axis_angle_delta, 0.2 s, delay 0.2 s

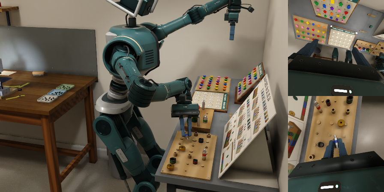R 355 -334 36, 18 -57 -80, -95 -31 0, 16. L 501 226 343, 0 0 -100, 0 -100 0, 110. Base. Camera 500 -1527 655, -25 90 -36, 97 26 -1

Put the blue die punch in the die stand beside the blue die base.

right position: -0.4 -2.2 2.2; rotation: 0.95 0.31 0.00 15.2; gripper: 1.0
left position: 0.0 0.0 0.0
base: 0.0 0.0 0.0
